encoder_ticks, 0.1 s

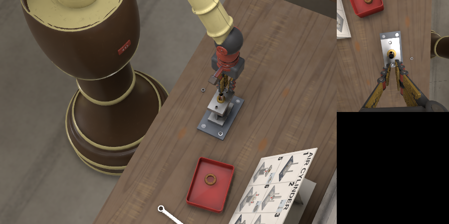R joints -9 24 40 85 0 30 -89, 586 92 139, 0 0 -100, -99 -15 0, 14. Torso joints 409. Camera 1104 -602 1767, -34 28 -90, 75 66 -8
1942,2322,2502,3020,2045,2392,1037,14,409

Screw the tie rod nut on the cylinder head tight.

1944,2326,2500,3014,2047,2396,1386,10,409
